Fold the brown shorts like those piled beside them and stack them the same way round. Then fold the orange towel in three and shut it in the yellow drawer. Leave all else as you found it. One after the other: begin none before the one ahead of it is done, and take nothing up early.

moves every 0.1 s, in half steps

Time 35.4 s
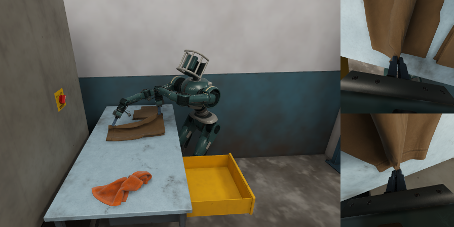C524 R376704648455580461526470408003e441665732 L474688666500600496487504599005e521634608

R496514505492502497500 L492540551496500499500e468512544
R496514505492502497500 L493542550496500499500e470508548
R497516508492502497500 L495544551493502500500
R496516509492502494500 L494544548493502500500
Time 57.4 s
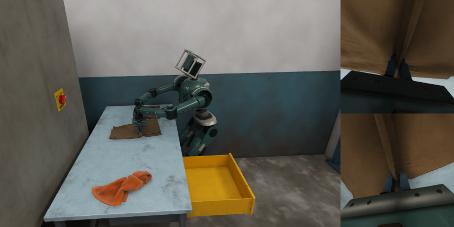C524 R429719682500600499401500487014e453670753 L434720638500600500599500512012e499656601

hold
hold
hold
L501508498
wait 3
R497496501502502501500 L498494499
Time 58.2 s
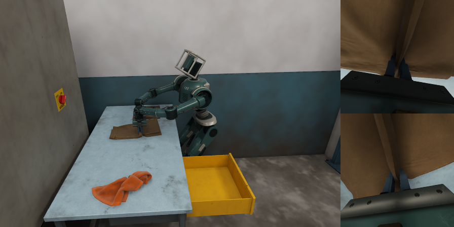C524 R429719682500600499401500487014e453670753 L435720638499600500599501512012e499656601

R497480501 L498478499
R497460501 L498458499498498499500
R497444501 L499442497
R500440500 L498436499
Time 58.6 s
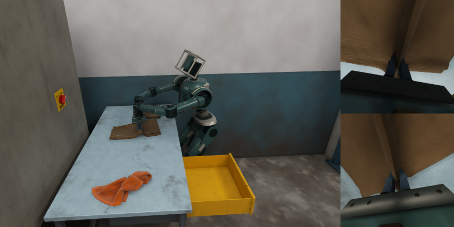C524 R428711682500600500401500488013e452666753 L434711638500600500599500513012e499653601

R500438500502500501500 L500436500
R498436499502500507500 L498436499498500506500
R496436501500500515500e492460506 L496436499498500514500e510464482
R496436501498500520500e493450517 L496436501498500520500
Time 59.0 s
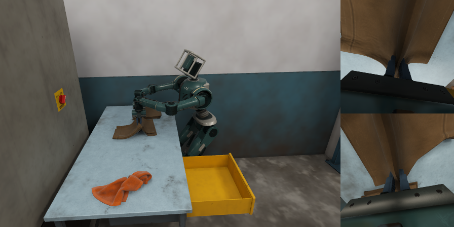C524 R428699682496600500401496488013e451658753 L434699638496600499599504513012e500646599

R497436501497500522500 L497434501497500522500
R497436501497500522500 L497436501497500522500
R497438501497500522500e497454510 L497436503497500522500
R495440503497500522500e499448516 L495438503497500522500
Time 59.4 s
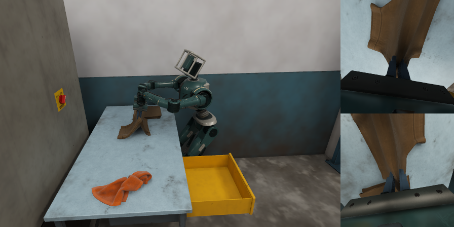C524 R428683682477597498403477488012e450648756 L433683638478597496597523513007e504640595

R495440503497500524500e501452511 L495440503497500524500
R493444502498500527500 L493442502496500526500
R491446501497500529500 L491446501497500529500
R487446502497500529500 L487444502497502529500
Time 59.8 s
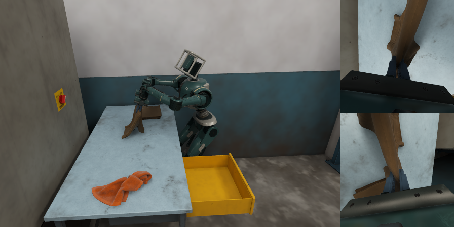C524 R426672683461592496409461489012e450640758 L432672639462592494591539512007e508635592

R487448502497500529500 L486446504497502529500
R484450503497500529500 L484448503497500529500
R482450503495498528500 L484450503495500530500
R482450503495498530500 L482450505495500530500e510484495
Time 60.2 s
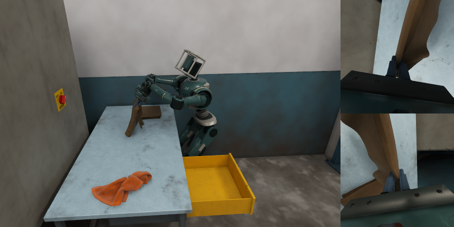C524 R423659683440580493421439490012e451634760 L428659639440580492579561510007e510632590

R482454503497500529500 L482454503497500529500e510486495
R485464502497500522500 L485464502497500522500
R489476501499500516500 L489476501499500516500
R495488503 L495488503
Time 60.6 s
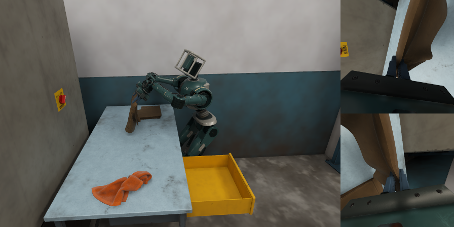C524 R420652684428569492432427491012e452631761 L425652640428569490569572509007e512630589

L499496502499500504500
hold
hold
hold
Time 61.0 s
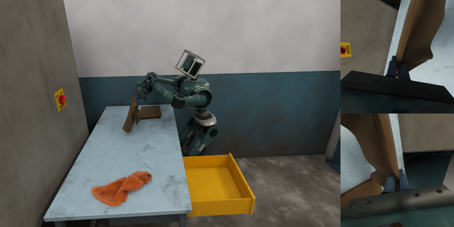C524 R419651684426567492433426491012e452631761 L425651640427567490567574508007e512630589

hold
hold
hold
hold
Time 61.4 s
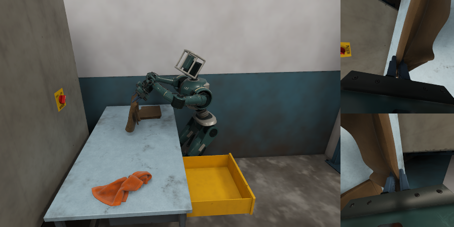C524 R419651684427567492433426491012e452631761 L425651640427567490567574508007e512630589

hold
hold
hold
hold
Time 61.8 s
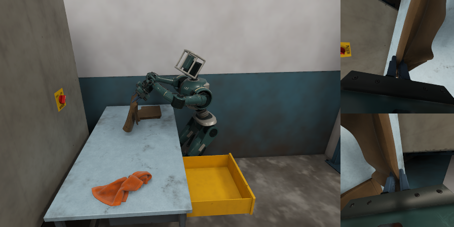C524 R419651684427567492433426491012e452631761 L425651640427567490567574508007e512630589

hold
hold
hold
hold
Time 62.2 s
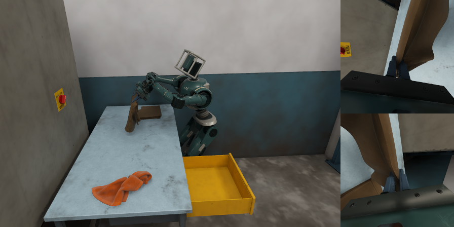C524 R419651684427567492433426491012e452631761 L425651640427567490567574508007e512630589

hold
hold
hold
hold
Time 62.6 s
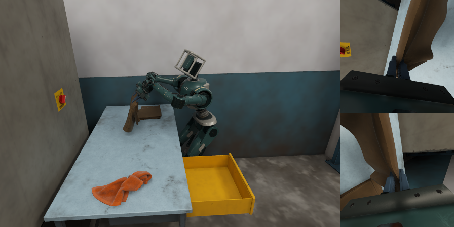C524 R419651684427567492433426491012e452631761 L425651640427567490567574508007e512630589

hold
hold
hold
hold
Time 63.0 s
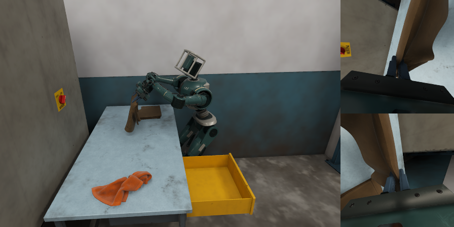C524 R419651684427567492433426491012e452631761 L425651640427567490567574508007e512630589

hold
hold
hold
hold
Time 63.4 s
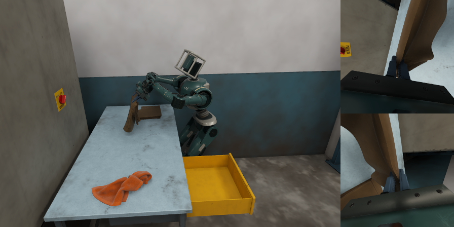C524 R419651684427567492433426491012e452631761 L425651640427567490567574508007e512630589

hold
hold
hold
hold
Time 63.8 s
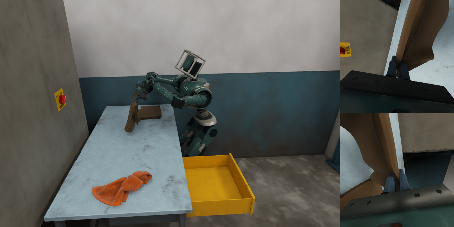C524 R419651684427567492433426491012e452631761 L425651640427567490567574508007e512630589

hold
hold
hold
hold
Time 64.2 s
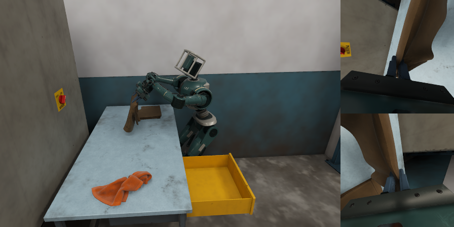C524 R419651684427567492433426491012e452631761 L425651640427567490567574508007e512630589

hold
hold
hold
hold
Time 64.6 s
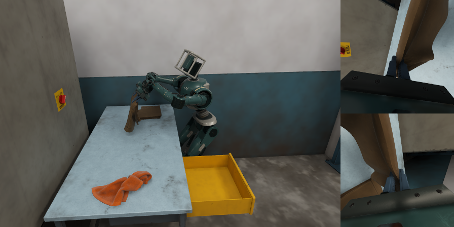C524 R419651684427567492433426491012e452631761 L425651640427567490567574508007e512630589

hold
hold
hold
hold
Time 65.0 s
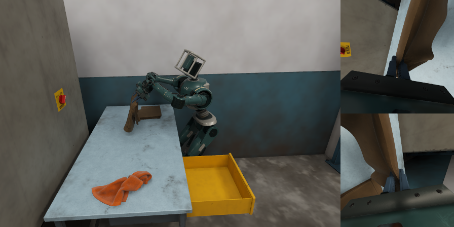C524 R419651684427567492433426491012e452631761 L425651640427567490567574508007e512630589

hold
hold
hold
hold
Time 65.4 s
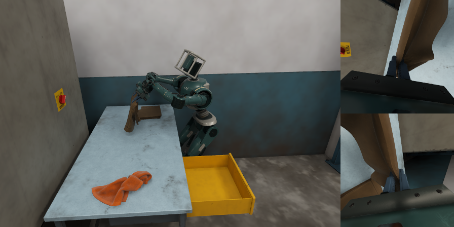C524 R419651684427567492433426491012e452631761 L425651640427567490567574508007e512630589

hold
hold
hold
hold
hold
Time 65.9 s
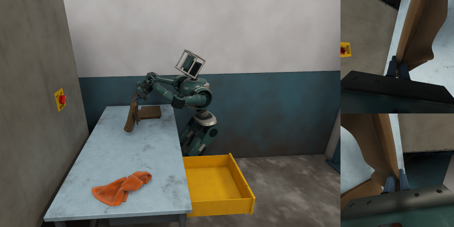C524 R419651684427567492433426491012e452631761 L425651640427567490567574508007e512630589

hold
hold
hold
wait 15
R483498495499496502500 L491498495499494502500
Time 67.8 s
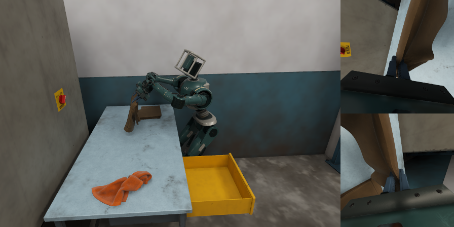C524 R419651684427567492433426491012e452631761 L425651640427567490567574508007e512630589

R463496490497490503500 L480496491499490502500
R444496484497484503500 L468494488499484504500
R433494481496480505500 L461494485498480506500
R428492477496478507500 L459492485498480506500
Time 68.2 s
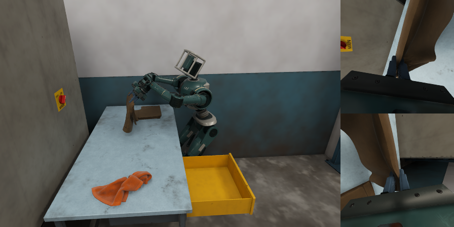C524 R410650681426566485436425486012e452632763 L420650638427566483564575514007e508630593

R428492477496478507500 L458494487498480506500
R428492477496478505500 L460494487496478505500
R430492476496478505500 L460494487496478505500
R431492474498478506500 L462492488498480506500
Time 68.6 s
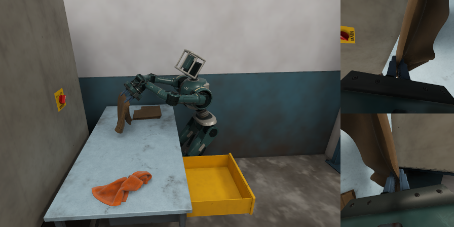C524 R392649676428562469442422477012e451635762 L409649635428562468558578523007e501629601

R431492474498478508500 L462492488498480506500
R431492474496478507500 L459494489498480506500
R429492473496480505500 L459494491498480506500e475490547
R429490471496478505500 L457494491498478506500
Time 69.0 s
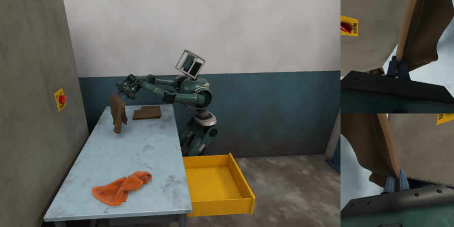C524 R377647670431559457449419470011e450637756 L400647632432559457551580531007e496628610

R433490473496478507500 L459492491498480508500
R448492479496484505500 L468496494496484505500
R465496485499490504500 L480496496497488503500
R484496491499494504500 L490496497
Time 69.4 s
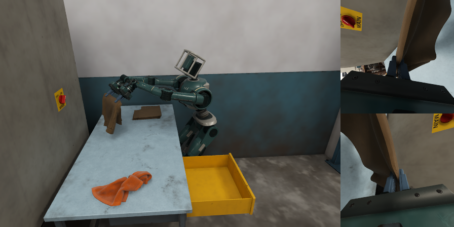C524 R365646666436556448456417465011e451637745 L393646631436556447544583535007e491628621

hold
hold
hold
hold
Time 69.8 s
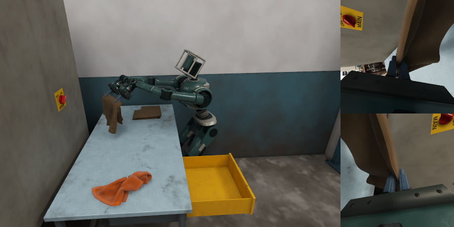C524 R365646665436555447457417465011e451637745 L393646630436556447543583535007e491628621

B498501494
B495502482
B491503467
B487504455
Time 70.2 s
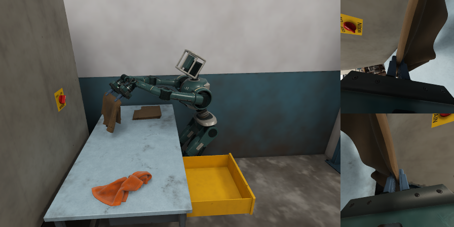C524 R365646675433555451455417467011e456637750 L391646639434556451545583533007e489628624

B484505444
B482507436
B480508430
B479508427
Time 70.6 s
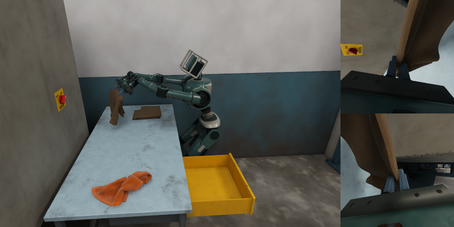C524 R371646711425555464450417476011e474637768 L390646671426556464551583524007e483628638

B479507427
B481507431
B482507435
B484506443
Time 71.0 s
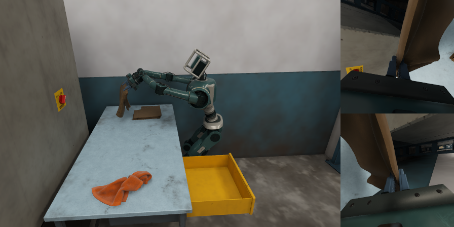C524 R384646746419555479447417486011e499637783 L395646702420556479554583514007e480628654

B487505453
B490503465
R498500498 B494502478
hold
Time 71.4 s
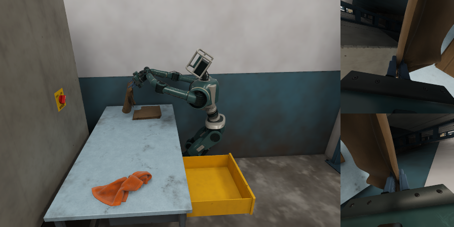C524 R397646768417555490445417493011e513637789 L402646724418556490556583507007e479628663

hold
hold
hold
hold
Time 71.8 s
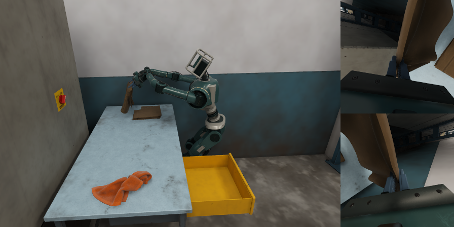C524 R397646768417555490445417493011e513637789 L402646724418556490556583507007e479628663

hold
hold
hold
Re494522493
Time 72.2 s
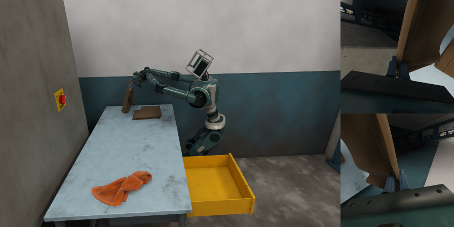C524 R397646768417555490445417493011e513637789 L402646724418556490556583507007e479628663

Re491534488
Re492532488
R500498500e490526484
Re491524484
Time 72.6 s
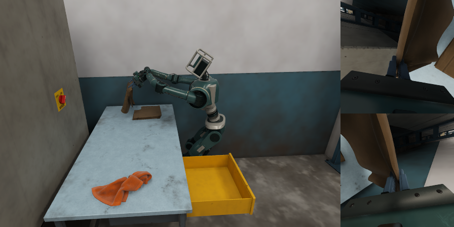C524 R397646768417555490445417494011e511644786 L402646724418556490556583507007e479628663

R500498500e491524482
Re492524477 Le500498500
Re491524473
Re493522475
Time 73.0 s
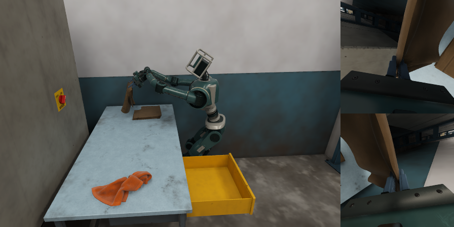C524 R397646768418556490445417494011e509649781 L402646724418556490556583507007e479628663

Re493518475
Re492516471
R500496500501500502500e493518467
Re496512478
